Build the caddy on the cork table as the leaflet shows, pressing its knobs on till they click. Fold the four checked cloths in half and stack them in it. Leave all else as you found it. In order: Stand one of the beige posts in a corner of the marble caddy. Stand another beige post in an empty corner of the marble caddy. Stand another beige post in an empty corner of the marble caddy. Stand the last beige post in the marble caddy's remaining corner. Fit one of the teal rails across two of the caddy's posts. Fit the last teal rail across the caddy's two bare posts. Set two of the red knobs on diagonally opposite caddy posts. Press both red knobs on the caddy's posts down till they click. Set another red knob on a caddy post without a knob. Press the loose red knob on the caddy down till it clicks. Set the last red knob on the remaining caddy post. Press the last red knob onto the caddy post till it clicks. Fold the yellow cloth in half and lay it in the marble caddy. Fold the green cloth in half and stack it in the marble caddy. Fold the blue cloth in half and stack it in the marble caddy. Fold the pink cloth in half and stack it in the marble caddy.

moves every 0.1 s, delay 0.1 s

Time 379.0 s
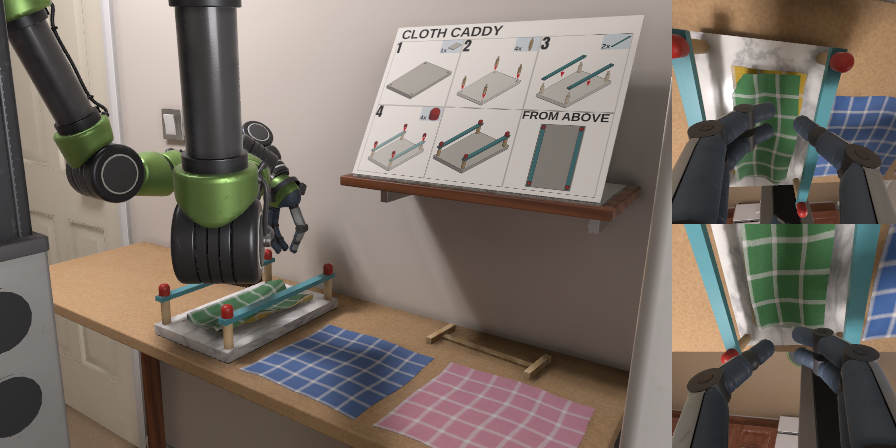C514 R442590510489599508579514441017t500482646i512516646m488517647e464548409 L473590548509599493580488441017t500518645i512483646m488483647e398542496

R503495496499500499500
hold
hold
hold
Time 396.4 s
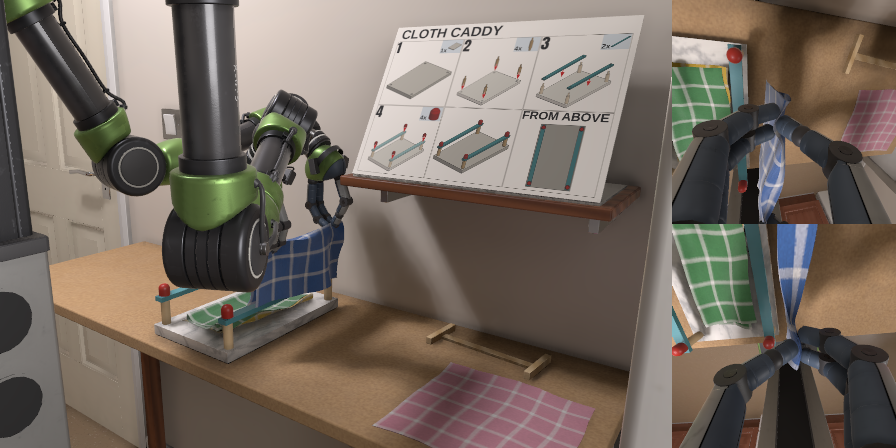C514 R465574495500600500580500440000t500505642i512521646m488521646e464549405 L499572532517598488579479442000t500501643i512487646m488485645e409538496

hold
hold
hold
hold
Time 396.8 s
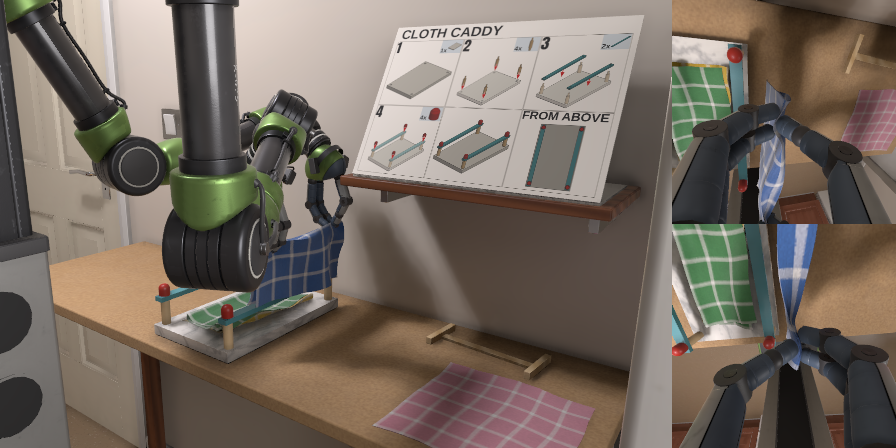C514 R465574495500600500580500440000t500505642i512521646m488521646e464549405 L499572532517598487579479442000t500501643i512487646m488485645e409538496

hold
hold
hold
hold
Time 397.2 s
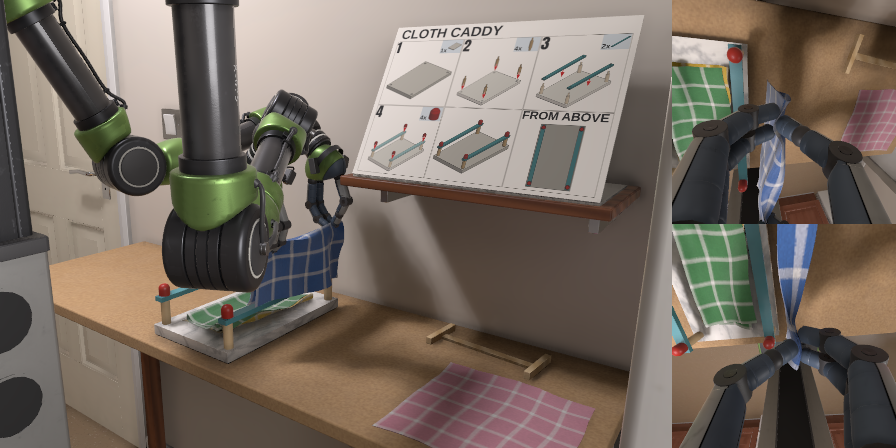C514 R465574495500600500580500440000t500505642i512521646m488521646e464549405 L499572532517598487579479442000t500501643i512487646m488485645e409538496

hold
R497500501 L498499501
R495500503 L495499503500500501500
R492499505501500501500 L493499505501500501500
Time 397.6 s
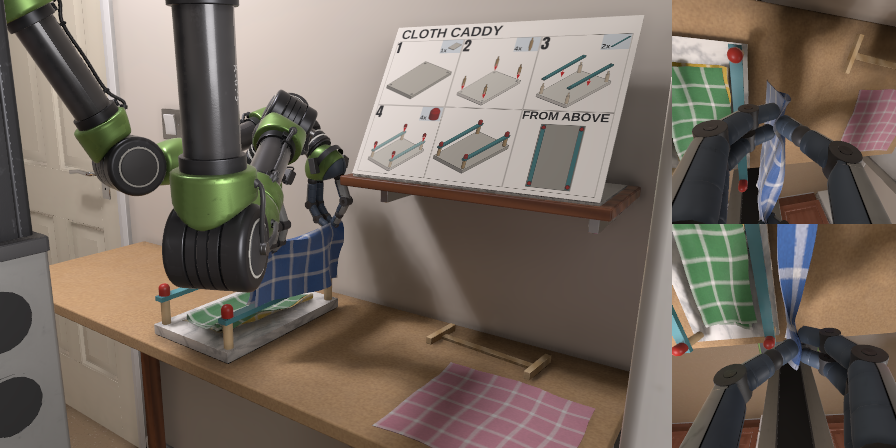C514 R465574495500600500580500440000t500505642i512521646m488521646e464549405 L498572532517598487579479442000t500501643i512487646m488485645e409538496

R491499506 L491499507
R489499507502500502500 L489499508501500501500
R487499508502500502500 L487499509
R485499510502500503500 L485498510501500502500
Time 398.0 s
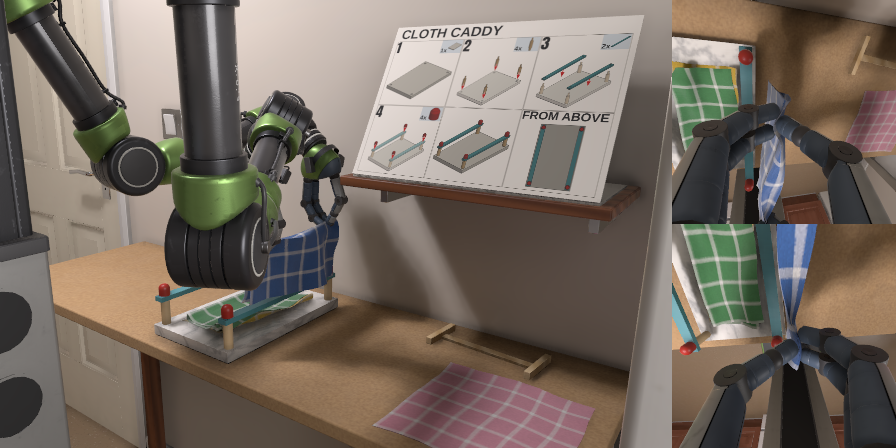C514 R462574497498600501580502440000t500505642i512521646m488521646e465549406 L496572534516598488579480442000t500501643i512487646m488485645e408538496

R483499512502500503500 L483499512
R480499514503500503500 L480499515502500502500
R478500516503500504500 L478500517502500502500
R476503516503500504500 L477502518502500502500
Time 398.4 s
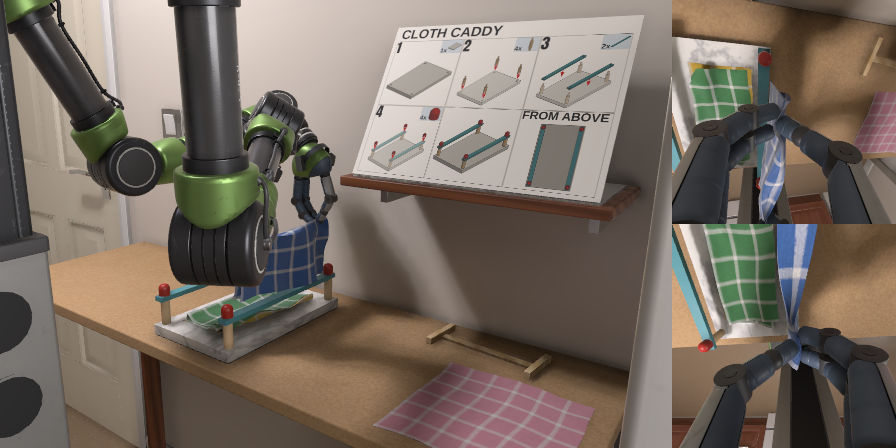C514 R457574502495600504580506440000t500505642i512521646m488521646e465549408 L490572539514598490579483441000t500501643i512487646m488485645e406539497

R477506516503500504500 L477506517502500502500
R482513512503500503500 L481512513502500503500
R488518508 L487517509
R495521502501500502500 L493519504501500503500
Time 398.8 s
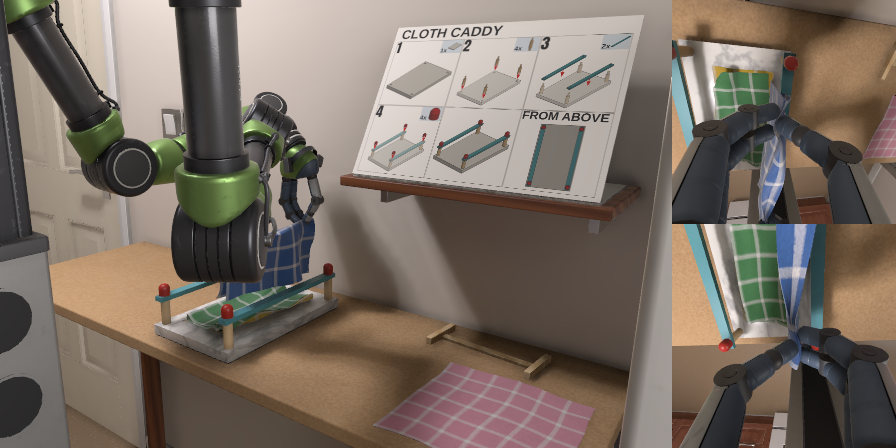C514 R450577507491599507580511441000t500505642i512521646m488521646e465548410 L483575544512599492580486441000t500501643i512487646m488485645e404539498

R499520499 L497519501502500502500
R502517497 L500517499
R502515497 L501514498
R502512497 L501512498501500501500
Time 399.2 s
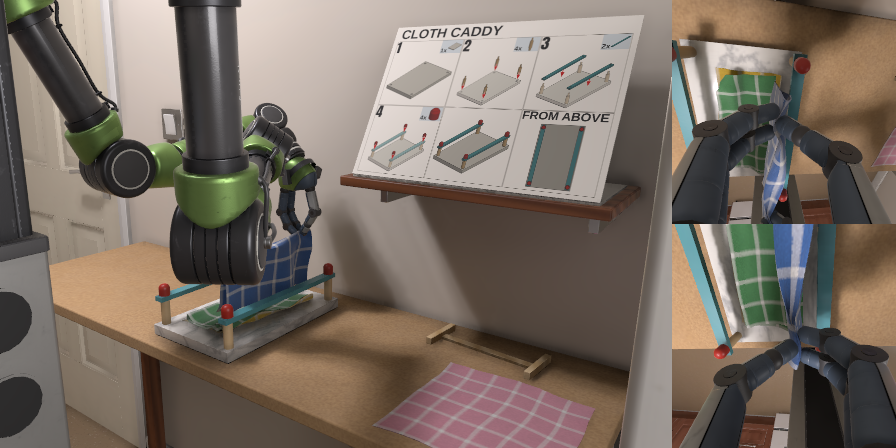C514 R449583507490599507580512441000t500505642i512521646m488521646e465549409 L482581545509599493580488441000t500501643i512487646m488485645e403540498

R502510497 L500509498
R501507498 L500506499
hold
hold
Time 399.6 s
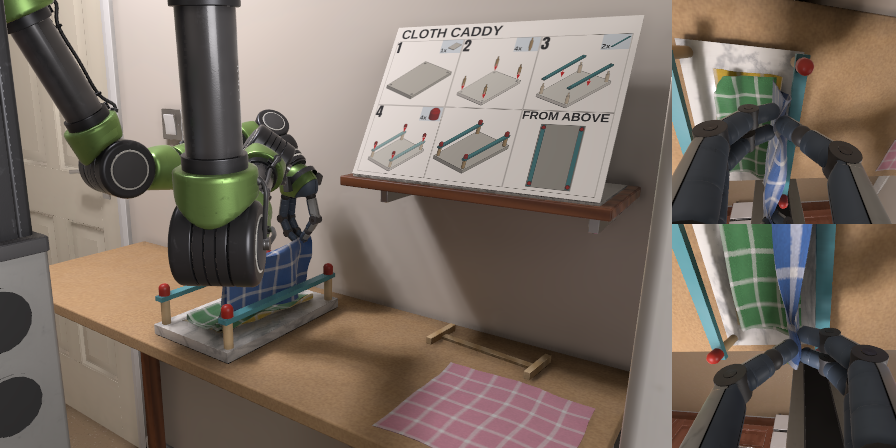C514 R450587507490599507580513441000t500505642i512521646m488521646e465549407 L482584545509599494580489441000t500501643i512487646m488485645e403540497

hold
hold
hold
hold
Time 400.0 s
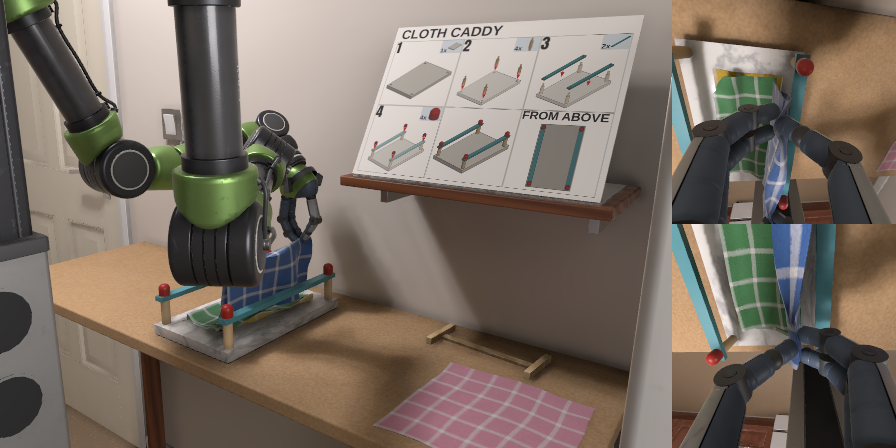C514 R450587507490599507580512441000t500505642i512521646m488521646e465549407 L482584545509599494580489441000t500501643i512487646m488485645e403540497

R500499498
hold
hold
hold
hold
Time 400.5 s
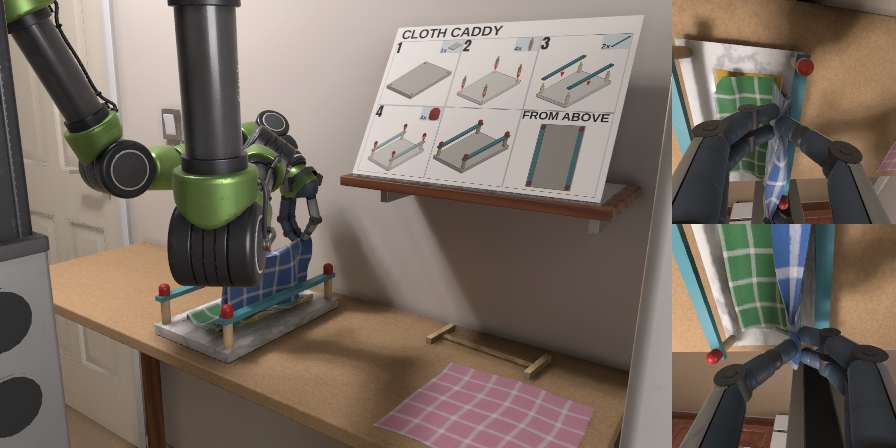C514 R450587507490599507580512441000t500505642i512521646m488521646e465549407 L482584545509599494580489441000t500501643i512487646m488485645e403540497

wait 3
R499502500 L499502499
R498505500 L498505500501500501500
R496507501 L497507501
R495509502 L495508503501500502500
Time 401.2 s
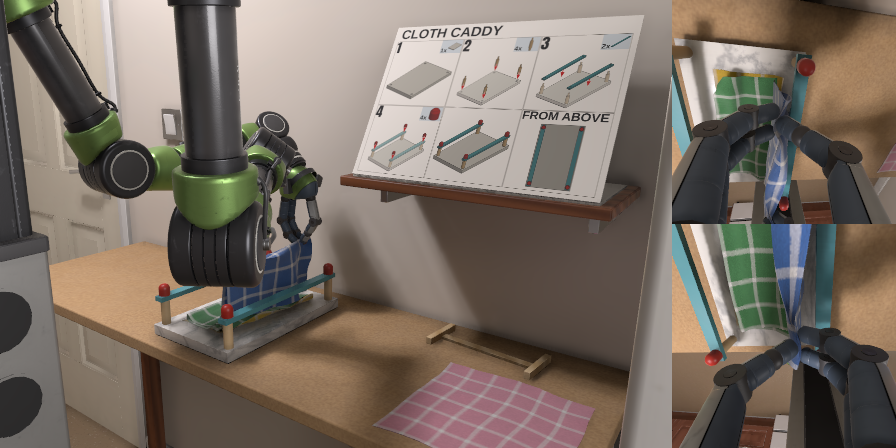C514 R450588507490599507580512441000t500505642i512521646m488521646e465549407 L482585545508599494580490441000t500501643i512487646m488485645e403540497

R493510504 L493509504502500502500
R491511506 L491511506502500502500
R488511507501500500500 L489512507502500502500
R487512508501500501500 L487513508
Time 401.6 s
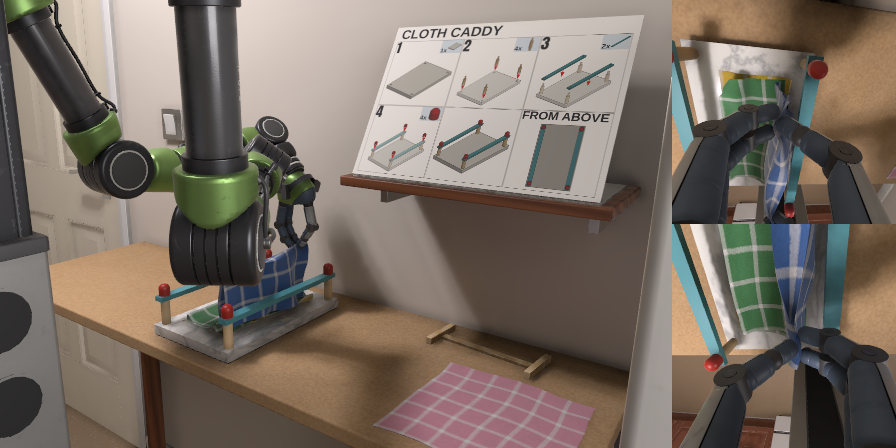C514 R448591509490599507580512441000t500505642i512521646m488521646e464549408 L480589547506600496580493441000t500501643i512487646m488485645e402540497

R486513509502500501500 L486514509501500502500
R486514509502500502500 L486515509502500502500
R486515509502500502500 L486515509502500503500
R486515509502500502500 L487515509503500503500
